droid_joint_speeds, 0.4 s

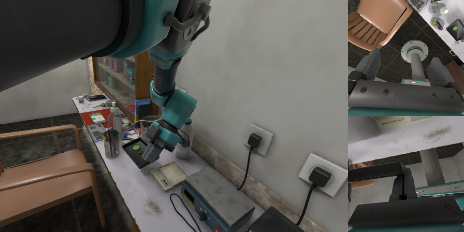R joints -8 71 67 2 75 41, 647 -86 105, -56 25 -79, -45 -89 5, 1. L joints -6 33 83 -22 68 15, 676 302 443, 0 0 -100, 0 -100 0, 94. Camera 269 -307 461, 84 34 -43, 42 -90 10

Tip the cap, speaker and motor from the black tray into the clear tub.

[-0.16, 0.18, -0.62, -0.53, 0.43, -0.19, 1.00, 0.00, 0.00, 0.00, 0.00, 0.00, 0.00, 0.00]
